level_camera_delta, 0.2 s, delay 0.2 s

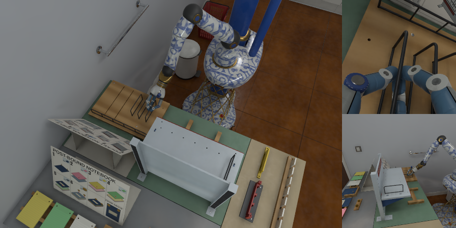R -117 1212 699, -44 65 -63, -82 1 58, 0, tips 0 -9 147, 7 3 148, -6 3 148. Base. Camera 1264, 0 88 48, 100 -1 0

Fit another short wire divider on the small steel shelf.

R500471500t500505498i492496496m508496496 B500500500
